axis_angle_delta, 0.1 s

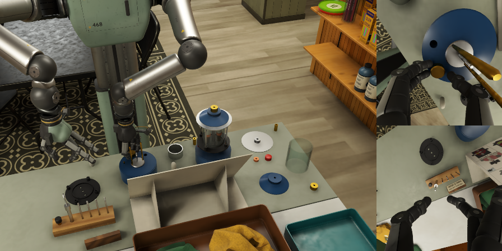R 563 -240 310, 0 -1 -100, 35 94 -1, 32, tips 0 -26 145, 23 103 129, 0 24 146, -23 103 129. L 349 -21 83, 0 -1 -100, 89 -45 1, 34, tips 0 25 144, 23 -22 146, 0 -27 147, -23 -93 137. Base. Camera 1524 -75 1146, -75 19 -63, 26 96 -2

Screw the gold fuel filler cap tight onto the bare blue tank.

right position: 0.0 0.0 0.0; gripper: 3.2; thumb: 0.0 0.0 0.1; index: 0.0 0.0 0.0; middle: 0.0 0.0 0.0; ring: 0.0 0.0 0.0
left position: -0.1 0.0 0.0; rotation: -0.03 -0.09 -1.00 0.3; gripper: 3.2; thumb: 0.0 0.0 0.0; index: 0.0 0.0 0.0; middle: 0.0 0.2 0.0; ring: 0.0 -0.7 -0.5
base: 0.0 0.0 0.0
